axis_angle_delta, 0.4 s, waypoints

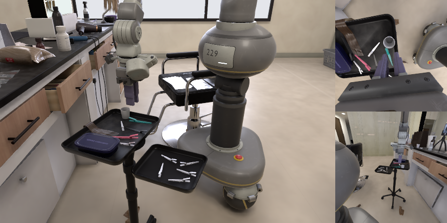R 547 -83 666, -1 0 -100, -93 -36 1, 19. Camera 1016 514 993, -66 -61 -44, -68 74 0

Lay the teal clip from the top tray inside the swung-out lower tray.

position: 0.8 1.7 -4.3; rotation: -0.01 -0.08 1.00 5.6
